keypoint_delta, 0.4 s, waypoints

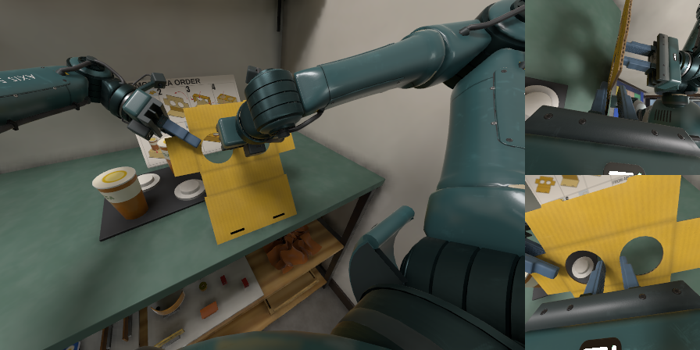R -56 182 379, -34 60 72, 91 0 42, 27. L -151 170 355, 82 57 -7, 35 -58 -73, 18. Base. Head -32 36. Camera 358, 0 59 81, 100 0 0

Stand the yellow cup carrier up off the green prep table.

R500500500524500511475500488 L513505501489515507502494481 B500500500 E501500
